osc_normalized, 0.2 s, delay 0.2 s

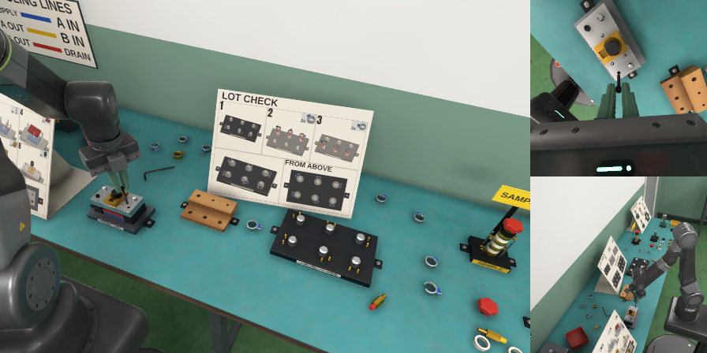R 380 78 143, 0 0 -100, 88 -47 0, 8. Base. Camera -40 -415 716, 70 23 -68, 36 -93 5

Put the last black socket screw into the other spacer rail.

[-0.003, 0.002, -0.025, 0.000, 0.000, 0.000, 0.99, 0.000, 0.000, 0.000]
